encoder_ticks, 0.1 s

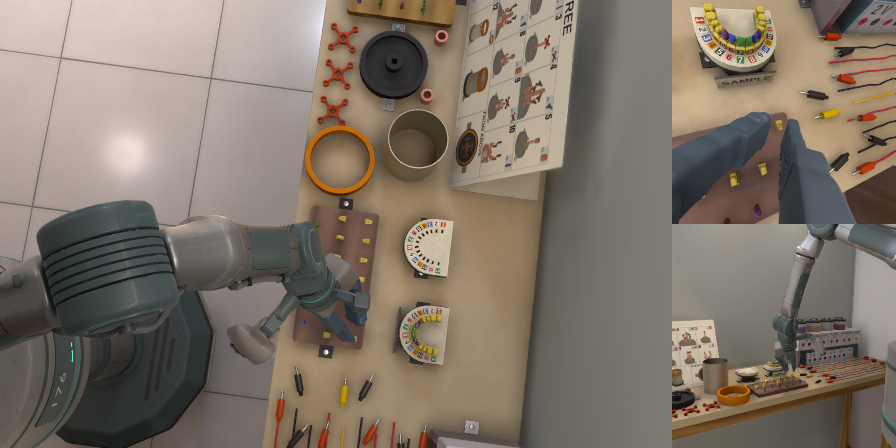R joints -26 56 106 99 -32 130, 594 127 67, 39 -39 -83, -51 -85 16, 16. Torso joints 380. Base. Camera 559 135 1301, 0 13 -99, 99 13 1
1756,2688,3249,3171,1684,3529,16,380,0,0,2048

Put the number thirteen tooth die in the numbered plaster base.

1729,2712,3222,3235,1592,3558,16,380,0,0,2048
